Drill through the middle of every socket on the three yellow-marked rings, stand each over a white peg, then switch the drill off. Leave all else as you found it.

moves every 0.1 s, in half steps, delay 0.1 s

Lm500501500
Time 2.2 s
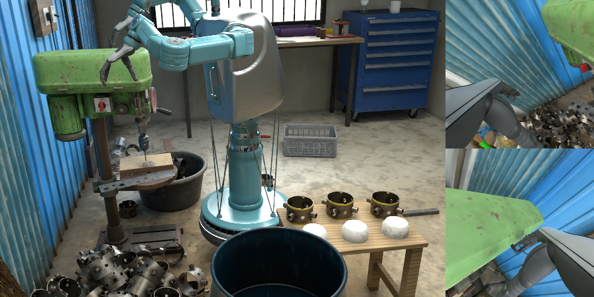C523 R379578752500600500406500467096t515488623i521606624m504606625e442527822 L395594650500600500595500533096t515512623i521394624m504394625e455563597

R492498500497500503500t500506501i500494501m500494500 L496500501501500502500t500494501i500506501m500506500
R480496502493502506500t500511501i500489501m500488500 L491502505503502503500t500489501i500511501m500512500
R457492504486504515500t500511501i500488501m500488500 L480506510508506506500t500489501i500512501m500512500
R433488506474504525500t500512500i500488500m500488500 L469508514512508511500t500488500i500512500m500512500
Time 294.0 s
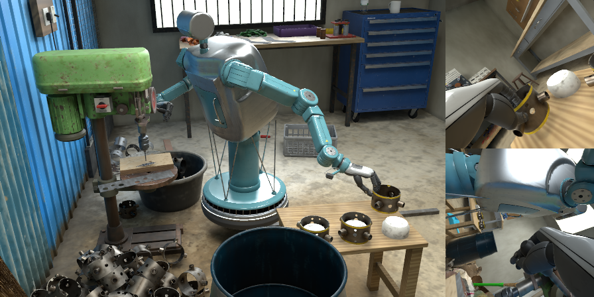C523 R416675771498551414561432459000t514553620i522546624m505546625e455639854 L635706616542589484416545531000t515460624i521447625m504446625e579635692

hold
hold
hold
hold
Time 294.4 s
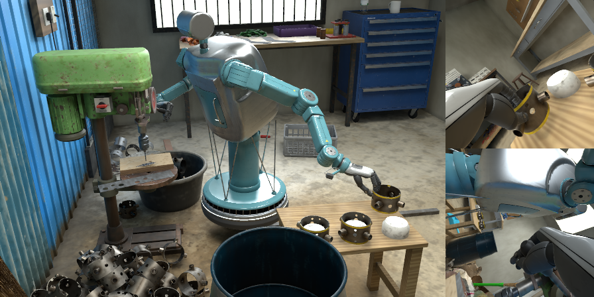C523 R416675771498551414561432459000t514553620i522546624m505546625e455639854 L635706616542589484416545531000t515460624i521447625m504446625e579635692

hold
hold
L485498500
L469498501e498500509
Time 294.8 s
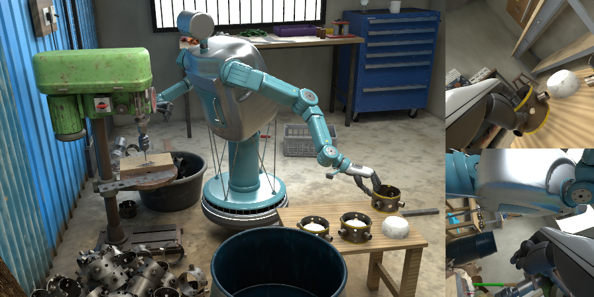C523 R416675771498551414561432459000t514553620i522546624m505546625e455639854 L635706616542589484416545531000t515460624i521447625m504446625e579635692

L440498501498502499500e496504516
L415498503e491514519
L391500499498502499500e487522519
L377500502498504499500e484526515
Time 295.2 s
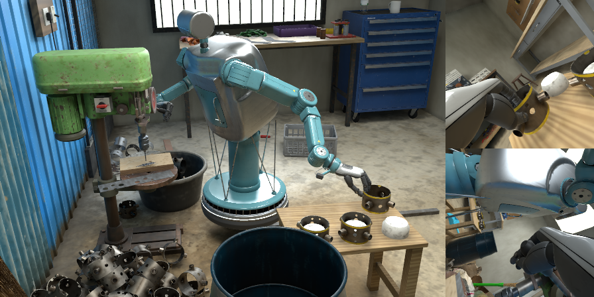C523 R416675771498551414561432459000t514553620i522546624m505546625e454639854 L623706616542589483417545532000t515460624i521447625m504446625e578636695

L371498503498506499500e483526513
L372496505498508499500
L372496505499510498500
L371496508499512498500
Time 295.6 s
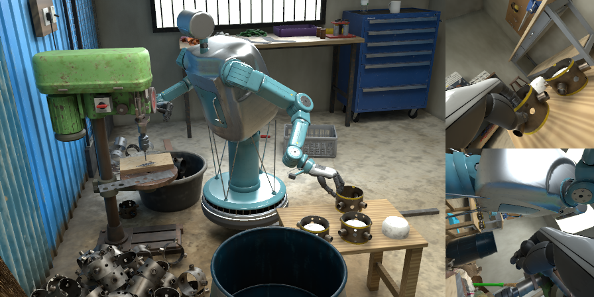C523 R416675771498551414561432459000t514553620i522546624m505546625e455639854 L597706617542589480418546534000t515460624i521447625m504446625e575642698

L370494512500514500500e477532499
L371494514500516500500e477532492
L372494513499516498500e474536489
L371494516499518498500e467540487
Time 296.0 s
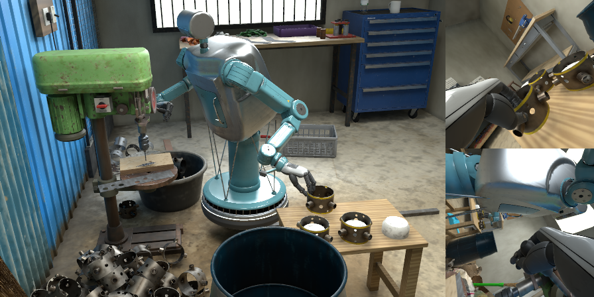C523 R416675771498551414561433459000t514553620i522546624m505546625e455639854 L569705619540589476422546542000t515460624i521447625m504446625e570649698

L372494518500520500500e464540486
L373494522500520500500e460542485
L373494522500520500500e455542482
L372494524500522500500e451542482
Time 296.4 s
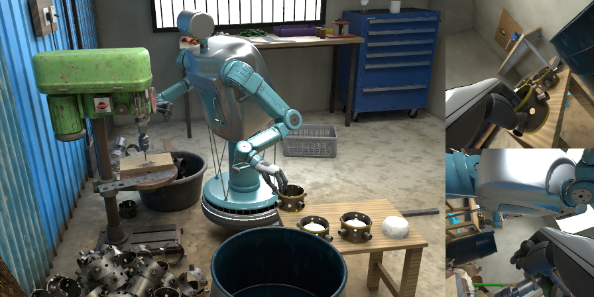C523 R416675771498551414561433459000t514553620i522546624m505546625e455639854 L542704623536588471429547553000t515460624i521447625m504446625e562658696

L373492528499524498500e447542485
L375492529499526498500e443540486
L376492531500528500500e442536488
L374494534500528500500e439534491
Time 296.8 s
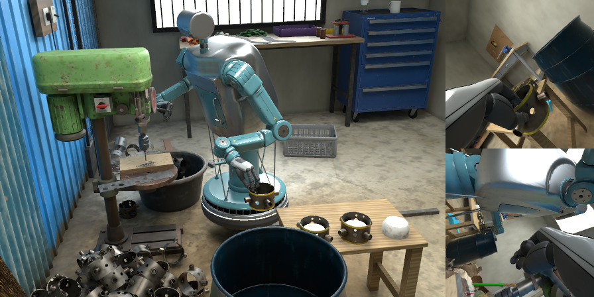C523 R416675771498551414561432459000t514553620i522546624m505546625e455639854 L515703628531588465439547564000t515460624i521447625m504446625e551667692

L375494536500530500500e437530492
L378492539500532500500e438526496
L379490543500534500500e439522500
L380492545499538498500e441518499
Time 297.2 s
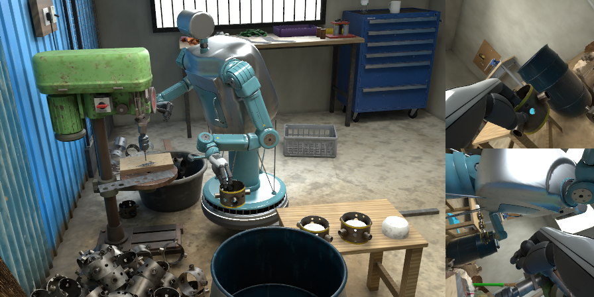C523 R416675771498551414561432459000t514553620i522546624m505546625e455639854 L492702634524589460452546574000t515460624i521447625m504446625e537673691

L380492547500540500500e444514500
L381492548500542500500e446512502
L382490552500544500500e450510500
L386492557500546500500e454508499
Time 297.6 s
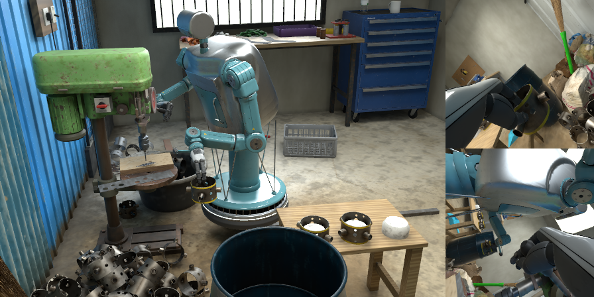C523 R416675771498551414561432459000t514553620i522546624m505546625e455639854 L466701644513589456474546585000t515460624i521447625m504446625e525676691

L389492561500548500500e458506498
L389492563500552500500e461504495
L392492566500556500500e468502491
L396494571501558502500e472500490
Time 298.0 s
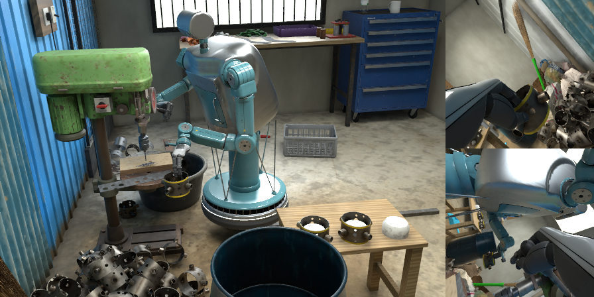C523 R416675771498551414561433459000t514553620i522546624m505546625e455639854 L439699657496589454508546588000t515460624i521447625m504446625e515678691

L403498573501560502500e477500486
L410500577500562500500e478500482
L421504584500562500500e481500479
L431508590501560502500
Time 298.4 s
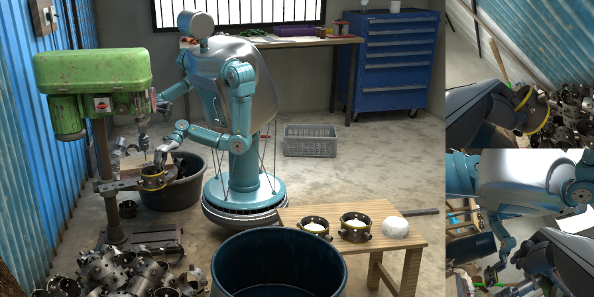C523 R416675771498551414561432459000t514553620i522546624m505546625e455639854 L417699673477589460544546577000t515460624i521447625m504446625e509678688

L450520597501554502500
L470530601501548502500
L492536598500534500500
L509536585500520500500e507500517
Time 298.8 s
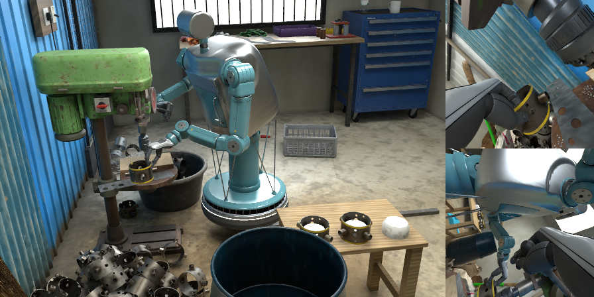C523 R416675771498551414561433459000t514553620i522546624m505546625e455639854 L406702690465589470568546557000t515460624i521447625m504446625e506678687

L516530560
L515518535
L510508518
L502502506501500502500
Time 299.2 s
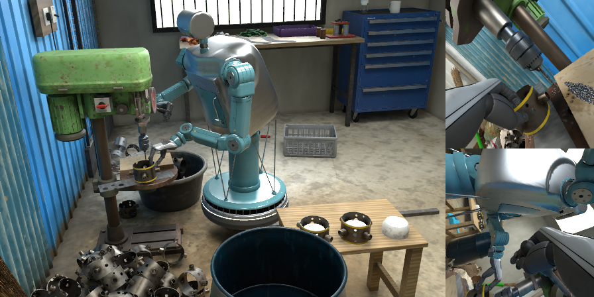C523 R416675771498551414561432459000t514553620i522546624m505546625e455639854 L408710706462589475575545548000t514460624i521447625m504446625e507678691

hold
L500496500
hold
L500498500499500502500
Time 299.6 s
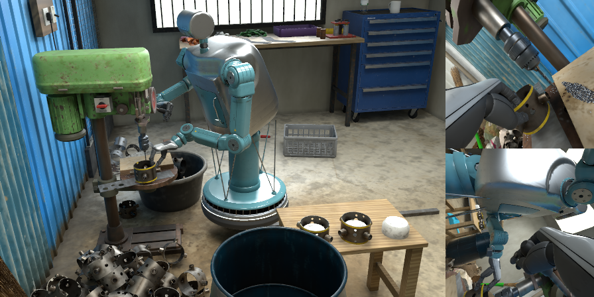C523 R416675771498551414561432459000t514553620i522546624m505546625e455639854 L408710707462589476575545549000t514460624i521447625m504446625e507678691

L500498500
Lt503484494i499512495
hold
hold
